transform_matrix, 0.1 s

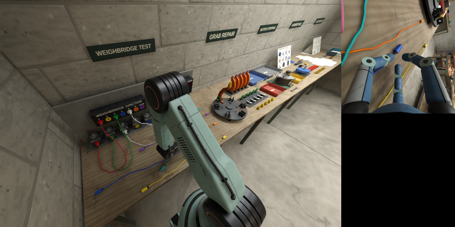R 331 -168 890, 11 -81 -58, -82 -40 40, 22, tips 0 -19 147, 16 9 147, -17 10 146. Base. Camera 40 167 1567, 62 -38 -69, -52 -85 0
matrix: 0.555 -0.824 0.113 0.331 -0.432 -0.402 -0.807 -0.168 0.710 0.400 -0.579 0.890; gripper: 0.022; thumb: 0.000 -0.019 0.147; index: 0.016 0.009 0.147; middle: -0.017 0.010 0.146
base: 0.000 0.000 0.000

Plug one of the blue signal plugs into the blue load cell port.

matrix: 0.559 -0.820 0.120 0.336 -0.428 -0.409 -0.806 -0.182 0.710 0.400 -0.579 0.884; gripper: 0.021; thumb: 0.000 -0.018 0.147; index: 0.015 0.009 0.146; middle: -0.016 0.009 0.147
